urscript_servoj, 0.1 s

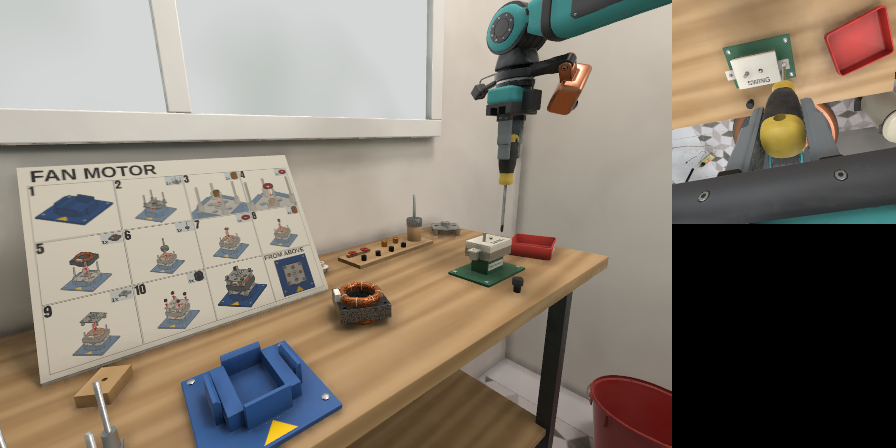R joints 0 -14 104 0 90 168, 515 3 246, 0 0 -100, 21 -98 0, 32. Camera 72 581 262, 90 -38 -22, -40 -91 -5
servoj([-0.0077, -0.2386, 1.8139, -0.0013, 1.5629, 2.9338])
rq_move(181)

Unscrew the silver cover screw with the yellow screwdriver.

servoj([-0.0064, -0.2400, 1.8297, -0.0011, 1.5484, 2.9325])
rq_move(203)
